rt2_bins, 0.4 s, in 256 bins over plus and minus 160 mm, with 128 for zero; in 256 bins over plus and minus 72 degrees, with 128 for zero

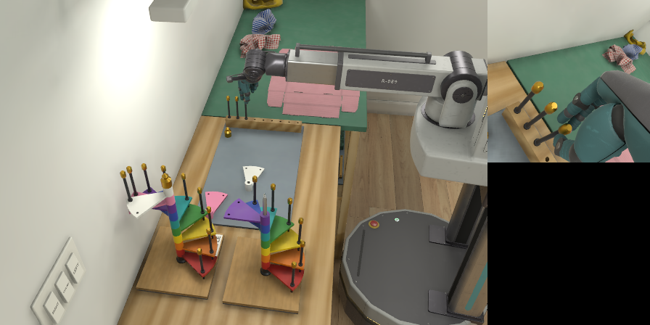R 726 -20 958, -1 3 -100, 49 -87 -3, 13, tips 16 34 121, 23 62 123, 6 62 122, -9 31 78, -18 32 70. Base. Camera 290 1380 1966, 23 -71 -67, -96 -27 -4

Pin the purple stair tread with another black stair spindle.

0 128 128 128 128 128 128 236 128 131 129 128 126 128 128 124 129 128 128 129 128 128 128 128 128 128
